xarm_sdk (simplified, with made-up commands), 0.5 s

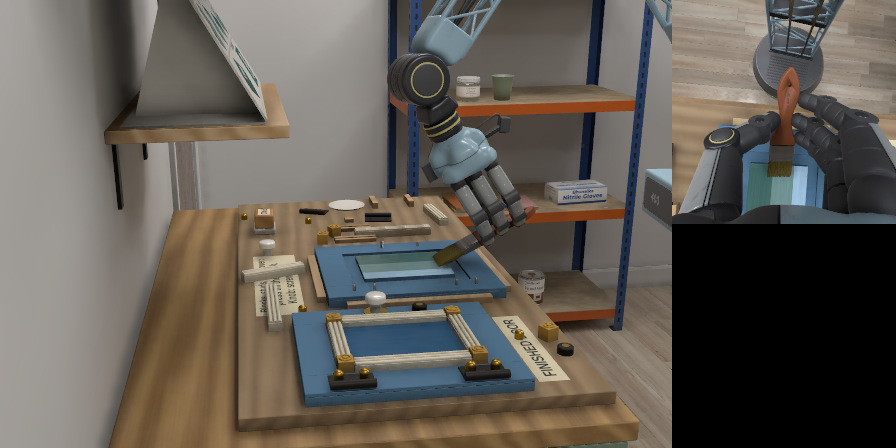R 469 4 107, -49 -5 -87, -15 99 3, 12, tips 0 -16 174, 30 26 177, 0 19 178, -30 27 177. Base. Camera 743 1292 507, 0 -95 -30, -100 1 -1
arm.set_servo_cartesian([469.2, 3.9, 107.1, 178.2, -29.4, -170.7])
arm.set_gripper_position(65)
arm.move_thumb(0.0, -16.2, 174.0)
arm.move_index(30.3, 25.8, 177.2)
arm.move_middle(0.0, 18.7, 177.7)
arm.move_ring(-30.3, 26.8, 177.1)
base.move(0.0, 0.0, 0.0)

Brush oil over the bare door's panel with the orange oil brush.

arm.set_servo_cartesian([488.9, 21.0, 124.0, 178.1, -29.7, -170.7])
arm.set_gripper_position(0)
arm.move_thumb(0.0, 4.6, 164.3)
arm.move_index(30.3, 17.7, 175.1)
arm.move_middle(0.0, -3.3, 167.7)
arm.move_ring(-30.3, 14.9, 173.7)
base.move(-0.1, 0.0, 0.0)
